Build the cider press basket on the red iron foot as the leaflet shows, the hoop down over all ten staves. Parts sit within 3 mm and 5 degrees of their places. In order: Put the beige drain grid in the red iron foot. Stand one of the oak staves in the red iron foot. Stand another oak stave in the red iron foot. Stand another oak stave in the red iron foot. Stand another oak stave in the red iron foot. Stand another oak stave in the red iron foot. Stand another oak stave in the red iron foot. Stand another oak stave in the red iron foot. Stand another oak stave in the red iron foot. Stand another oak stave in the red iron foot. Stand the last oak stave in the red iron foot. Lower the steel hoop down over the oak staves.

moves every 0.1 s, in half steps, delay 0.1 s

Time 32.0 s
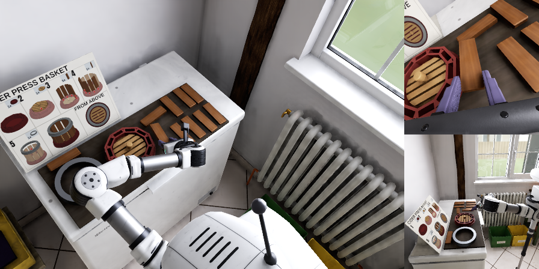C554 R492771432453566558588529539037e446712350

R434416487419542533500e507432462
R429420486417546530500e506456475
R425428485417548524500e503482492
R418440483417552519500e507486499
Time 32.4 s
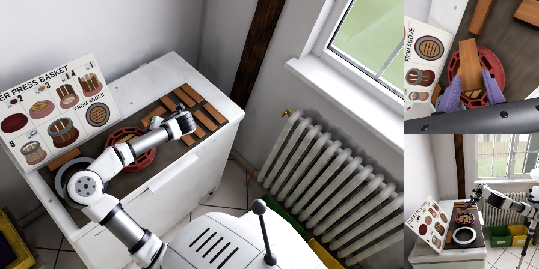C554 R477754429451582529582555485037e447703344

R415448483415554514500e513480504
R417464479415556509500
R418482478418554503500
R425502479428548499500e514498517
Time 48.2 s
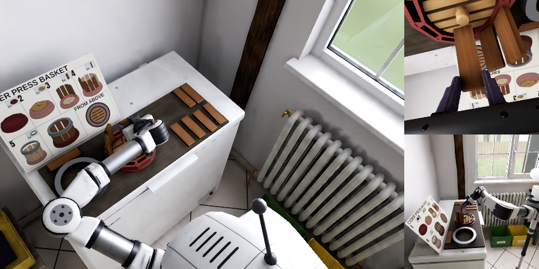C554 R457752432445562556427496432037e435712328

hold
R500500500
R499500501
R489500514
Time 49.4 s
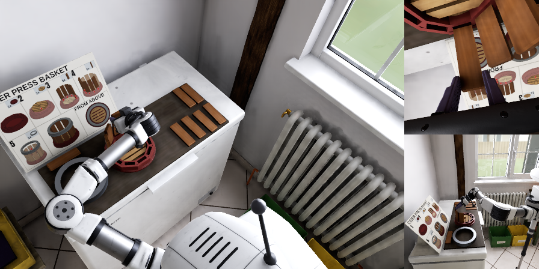C554 R449754442444562556427496432037e435715331

R497526497503500497500
R497528497
R499526499501500499500
R500516500501500499500
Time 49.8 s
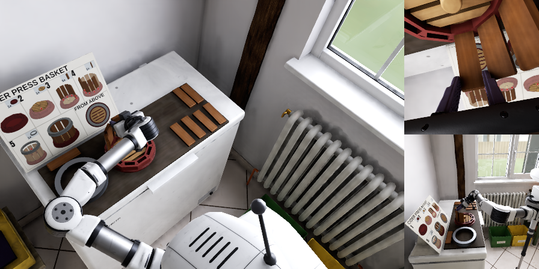C554 R448759441445562557427498432037e434718330

hold
hold
R501500499500500500510
R501500499500500500504
hold
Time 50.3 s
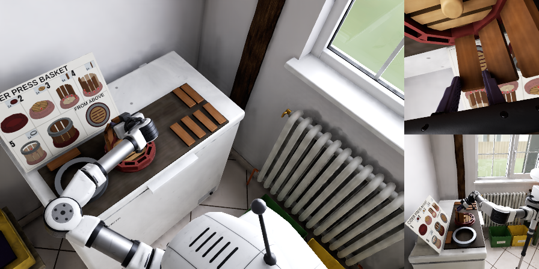C554 R449760441445562557427498432039e434718330

R501494499
R503486497
R508476494503496497500e500498500
R517468494508490491507
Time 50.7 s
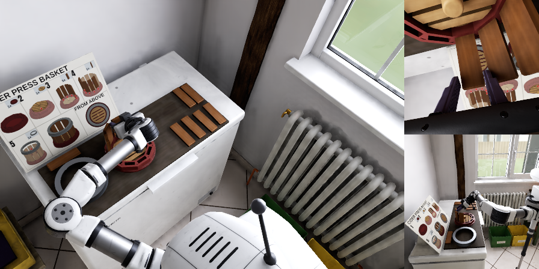C554 R449758441445562557427499432041e434718330

R535470499520480480500
R555478504531468469500
R579494517544456456500
R598506527554446449500
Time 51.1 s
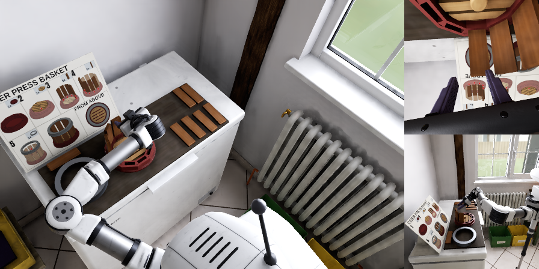C554 R458753441446561558442523421048e436721337

R615518532555442445500e540564596
R623524535556442443500e555540600
R625528537555444445500e565494590
R623528538554446446500e578460583
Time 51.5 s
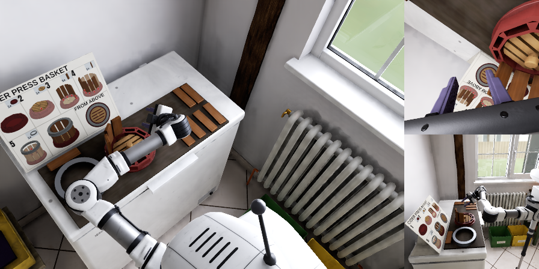C554 R482757448446560559494568427048e447728357

R623530538552448445500e584474580
R625530539552448445500e592478578
R625532539552448445500e599486573
R625532539552450445500e601498566
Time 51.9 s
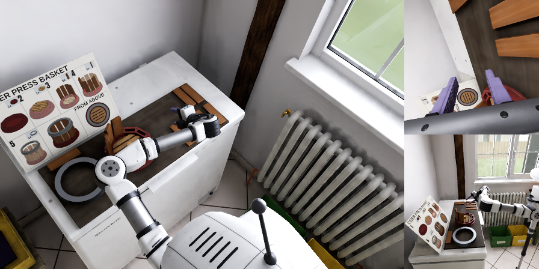C554 R508763456446558561546581464048e466723373

R623534538554450443500e603512561
R623534538555448442500e609518555
R620536538556448438500e609524546
R613538537556448438500e605530537
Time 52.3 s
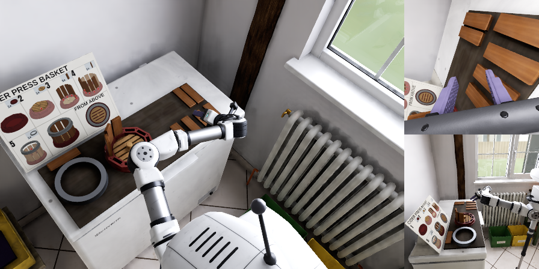C554 R534770464446556563580558517048e490726385

R595536530552450442500e595528527
R576530522547456448500e576520517
R550522515535468462500e548518508
R528514511523480474500
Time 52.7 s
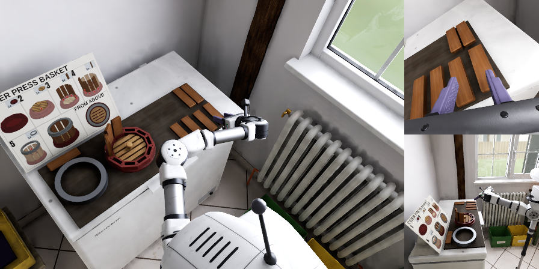C554 R553777469446555564581511558048e506731389

R511508506511490486500
hold
hold
hold
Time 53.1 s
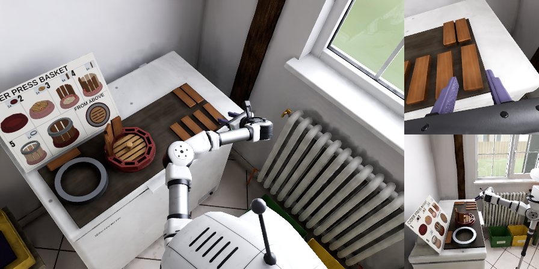C554 R555778470447555565577500564048e508733390

R497508503
R494516506500502503500
R492528509
R490532510
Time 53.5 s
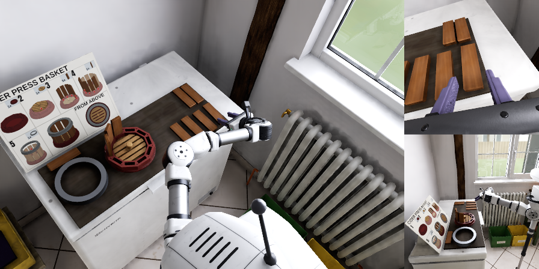C554 R554780471447554565578500563048e507734390

R492528506
R494518503500500500478
R499508501
hold
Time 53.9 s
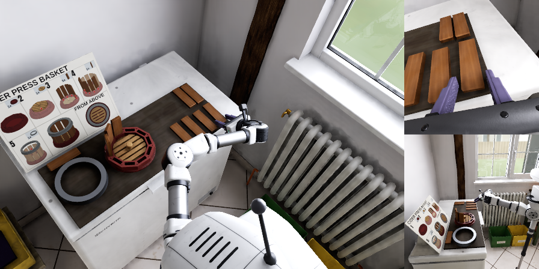C554 R553786472447554565578501563048e507737390

hold
hold
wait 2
R500492497500502500500
R499480496497504503500
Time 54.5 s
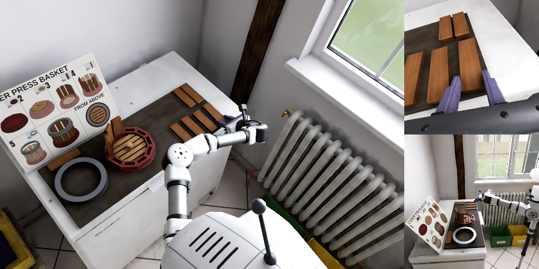C554 R553786472447554565578501563037e507736390

R490462493489512511500
R482448490477522520500
R465436485466538531500
R446430477455550543500
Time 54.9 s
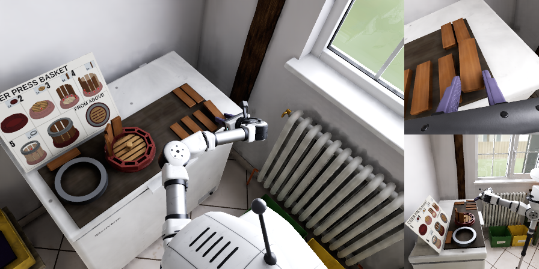C554 R550777471449556565584515552037e500727388

R425434470448560552500
R412442466445568555500
R401452463445572555500e392444441
R394458459445574555500e385476437
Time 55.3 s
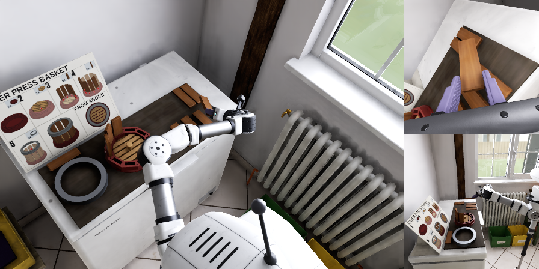C554 R534764464457563565582558498037e480712378

R388464459449576557500e388484428
R387468461452578557500e399468414
R387470461453580555500e412458404
R385472459455582554500e422460400
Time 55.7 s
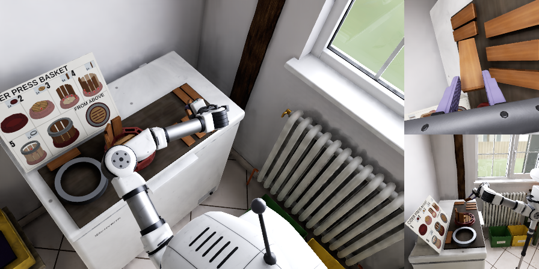C554 R511756456465570562535571439037e459706360

R387476461459582552500
R392480463463582551500
R400484465466580548500
R405486468470578547500e453506422
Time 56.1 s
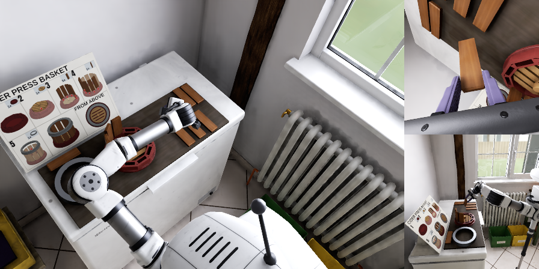C554 R488752448474576559468551420037e446701340

R409490472473580544500e450536436
R415494478473582544500e456542445
R422498482477580542500e466544460
R436500487480574540500e472548472
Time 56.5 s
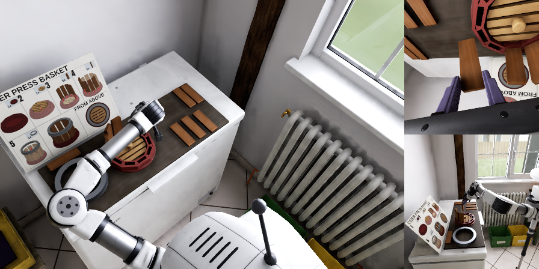C554 R469750442483581556416519449037e437708328

R453502490485562533500e480538483
R472504497489544523500
R486502500494526514500
R494502500499512507500
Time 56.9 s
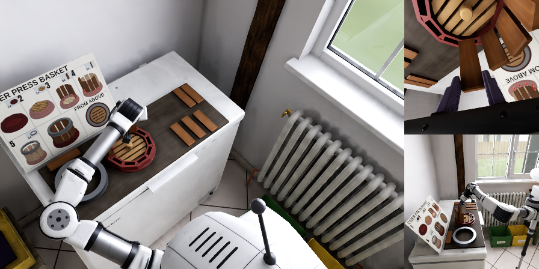C554 R461750441489584554401497485037e434713326

hold
hold
hold
R501504513499500499500
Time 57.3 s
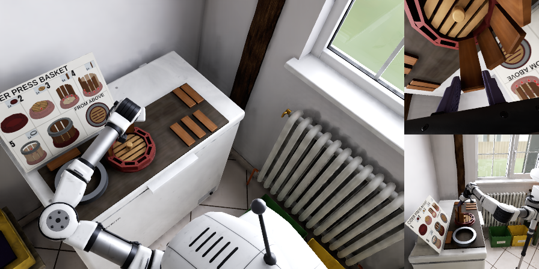C554 R460750441489583554401495488037e434714326

R499508524
R499510524
R499508516
R497510508501498499500
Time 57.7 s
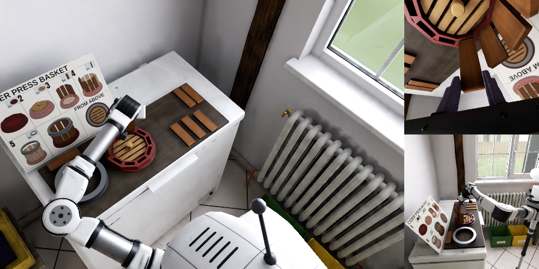C554 R460752445490584553401495488037e435715330

R497514503
R497522500500500497500
R496526499
R497528500501500496500
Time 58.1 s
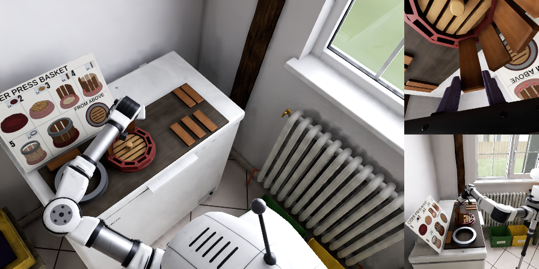C554 R460756445490584554401497487037e434717329

R497524500
R499514499500500497500
hold
hold
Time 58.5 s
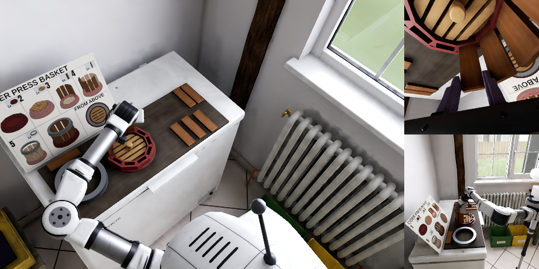C554 R459760445492584554401499487037e433719329

R501500501500500500510
R501500501500500500504
R501500499
R500494497
R500486494
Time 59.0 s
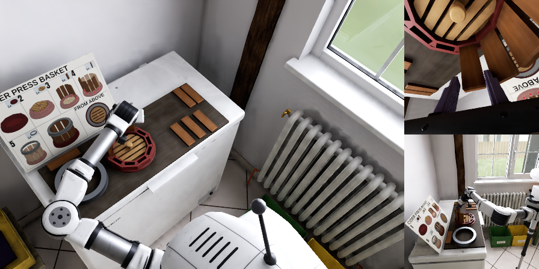C554 R459760445492584554401498487042e433719329

R503478492500496497500
R506472489500488494500
R511472489504474487500
R521476490508456480509
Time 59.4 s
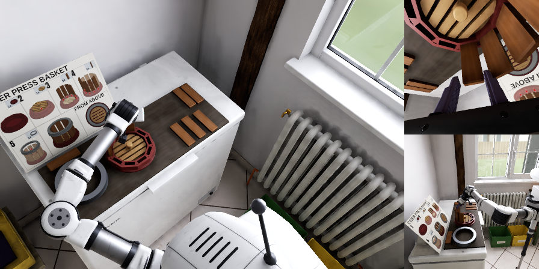C554 R460755443491584554402501481041e434716327

R533488490513436470500
R544500493517422463500
R554512494523414458500e510496524
R562518497525410455500e511504534
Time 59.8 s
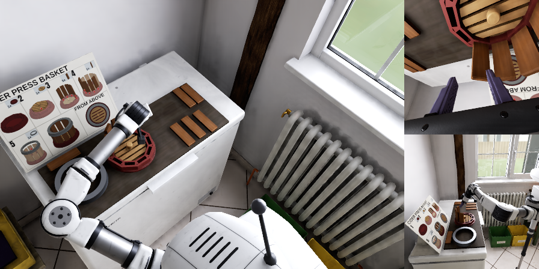C554 R467753441483581556425526440050e435713330

R568524497530410453500e514512545
R571528497532410453500e517518554
R574530497535412450500
R574532497538414450500
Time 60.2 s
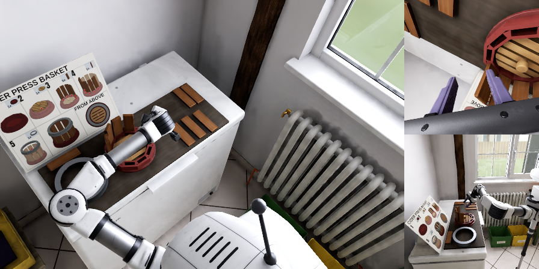C554 R482758441472576558488557419050e439717340

R574532497541414450500
R574532497544416450500
R572532498547418450500e545560579
R572532498549420450500e550572578
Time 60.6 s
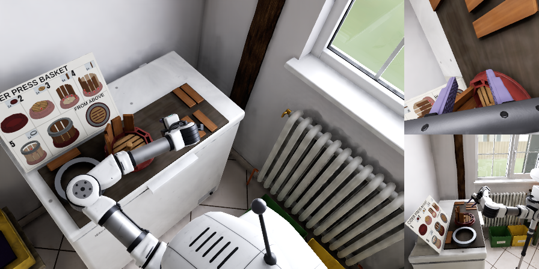C554 R497765440461570560553570452050e446726356

R571534497552424450500e554564571
R568534497554428452500e560522562
R562534497555430450500e565472554
R558532498556430452500e569448549
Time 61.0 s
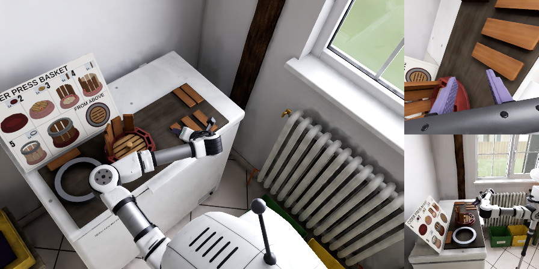C554 R512772439452563561585550515050e459731369

R547528498554438455500e567452541
R535524499548448460500e557464531
R521516499537462472500e540470520
R513512499524476482500e530478513
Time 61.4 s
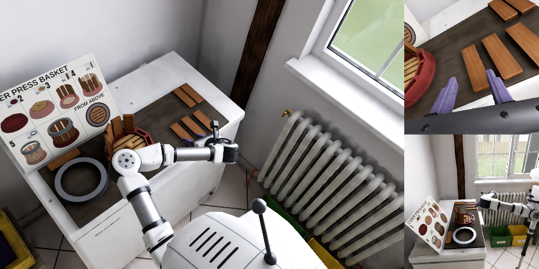C554 R521778439444556561578510562050e471723376

R506504500513488490500e514488506
R503502500
hold
hold
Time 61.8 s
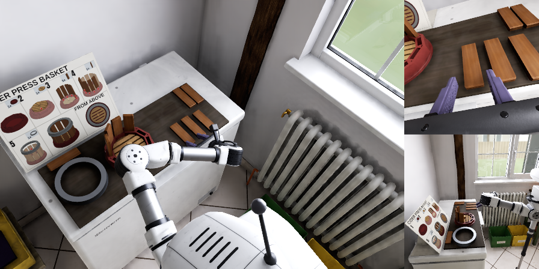C554 R522778439443554561573500568050e473722377

R496508504e501492499
R492518509e504486499
R489526511e504484499
R489532511e504496501
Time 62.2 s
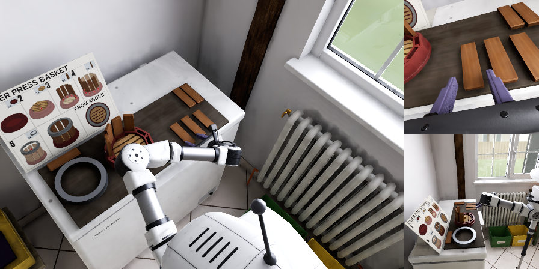C554 R521782440443554561573500568050e473720377

R492526509
R496518504499500499476
R499508501
hold
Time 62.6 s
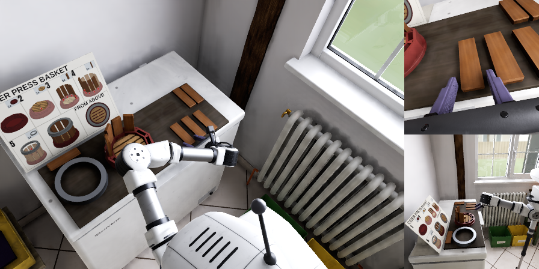C554 R519786442443555561573500568050e473721377

hold
hold
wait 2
R499492499
R499482499501498496500
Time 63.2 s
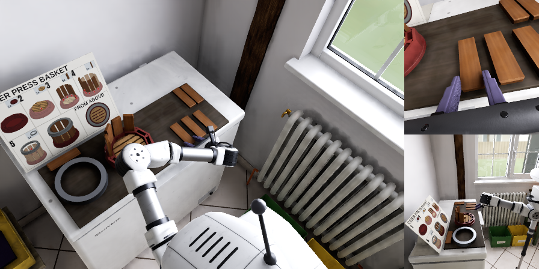C554 R519786442443555561573500568037e473721377

R492468497507492484500
R480454494511486472500
R463440492515478453500
R448434490521470436500
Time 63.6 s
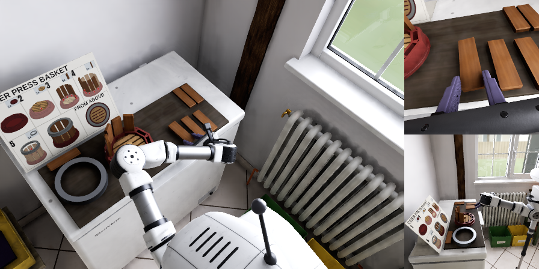C554 R517778441447560560567486573037e464719371

R428432490524460425500
R415434489522454418500
R405436487518450417500
R402440487514448415500
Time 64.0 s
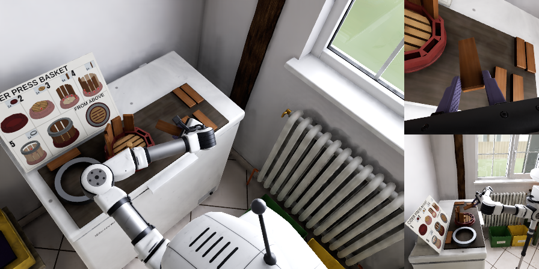C554 R501764438468575558523447582037e443728352

R402446490508446415500
R404452492504444417500
R411462496497442418500
R422474499493442419500
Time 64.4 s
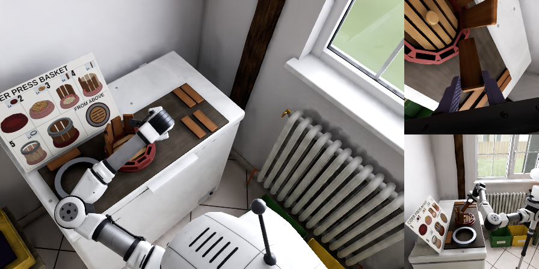C554 R481753436495584554456450574037e434741338

R439486504490448428500
R455496509490456442500
R475502509491470460500
R490502507494482475500e528572540
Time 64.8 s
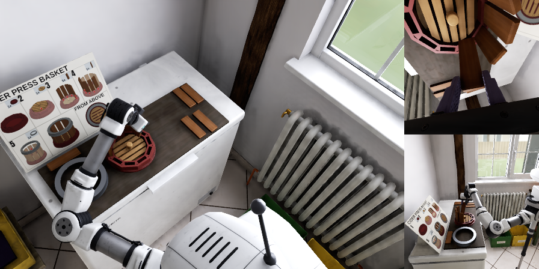C554 R469750437518585550416487553037e433749335

R496504504497490486500e544594558
R497512503497494494500
hold
hold
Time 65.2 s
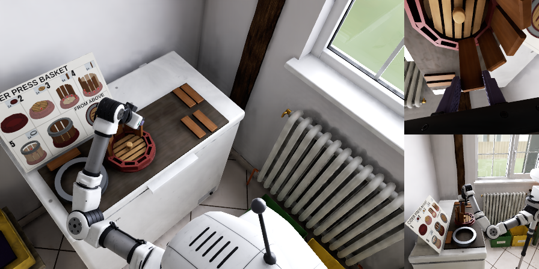C554 R468751438523584549412496547037e439761343

R501500501
R509502511500502500500
R517502520
R516502521
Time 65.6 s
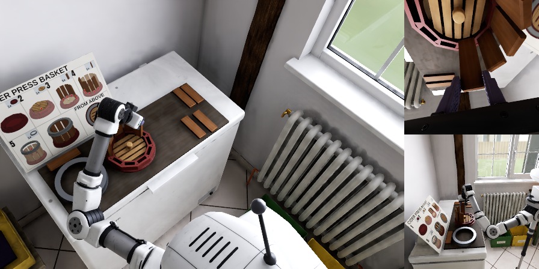C554 R469751440523584549412496548037e440760344

R511504517e510508513
R503510508501500499500
R500516503
R499522501
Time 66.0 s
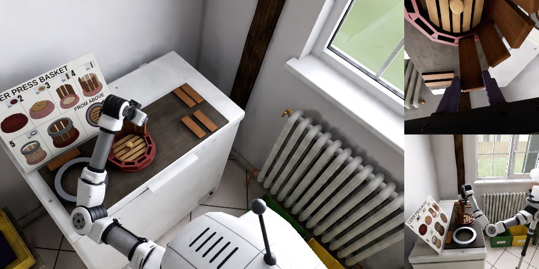C554 R471753442523584550412496548037e441762346

R499526501499502499500
R496528501497502497500
R496524501497500497500
R497514500
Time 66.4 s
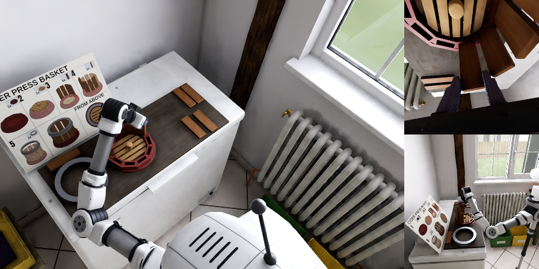C554 R470758443525584549413498549037e441765345

hold
hold
R500502500500500500510
R500502500500500500504
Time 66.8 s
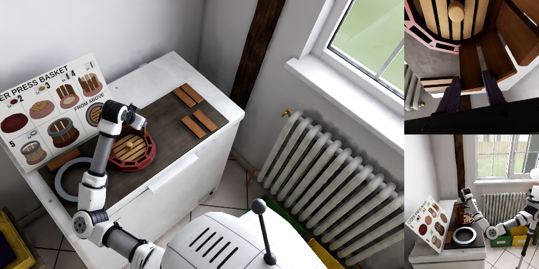C554 R470759443525584549413498549037e441766344

R500500497
R499492496
R499486496
R500476494501504504500
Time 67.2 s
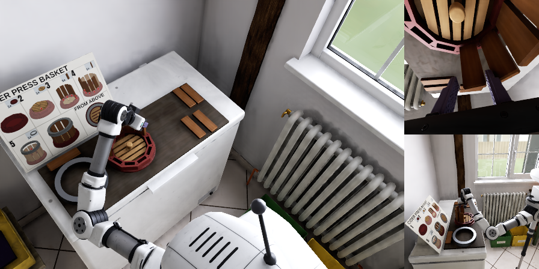C554 R470758442525584549413498549041e441765344

R506470494504510513500
R523474497507520530500
R545486503510532547509
R575504513513544561500
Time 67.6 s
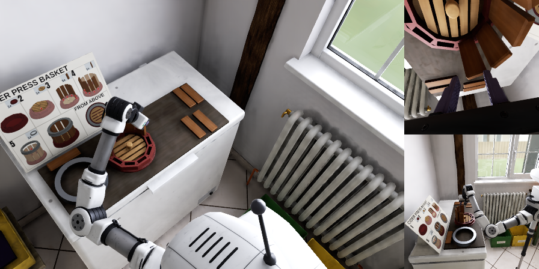C554 R475753442515585550423479560041e441759346

R595520521511552571500
R610532528509552574500
R615536529506550574500
R617538529502548572500
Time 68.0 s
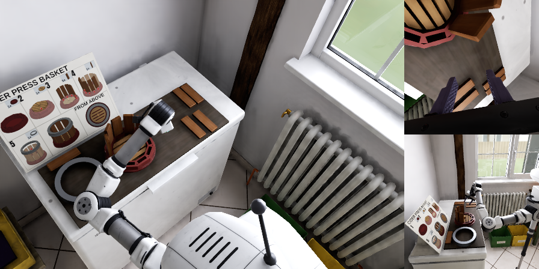C554 R497759447490583555470445578050e446750356

R617538529496546572500
R617540529492544571500
R617542529489544571500
R616544528485544575500e619442579
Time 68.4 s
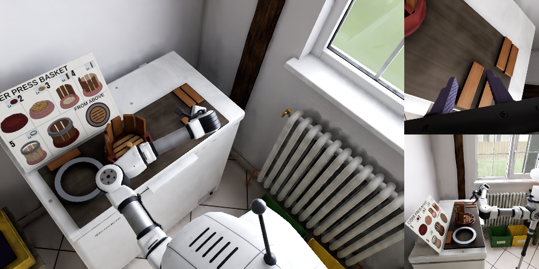C554 R521768453467575558527449582050e464737373

R612544527480542576500e636430570
R595540524479536572500e636446556
R576534520480530565500
R552526513483522548500
